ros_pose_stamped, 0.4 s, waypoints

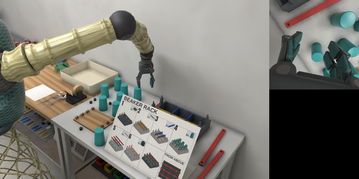R 863 -167 153, 0 0 -100, -89 47 0, 68. Camera -37 -1252 926, 52 69 -50, 81 -59 2
pose: {position: {x: 0.8632, y: -0.1668, z: 0.1525}, orientation: {x: 0.517, y: -0.856, z: 0.001, w: 0.001}}
gripper: {position: 0.0679}

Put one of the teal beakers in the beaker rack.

pose: {position: {x: 0.8644, y: -0.0934, z: 0.1326}, orientation: {x: 0.594, y: -0.804, z: 0.002, w: 0.002}}
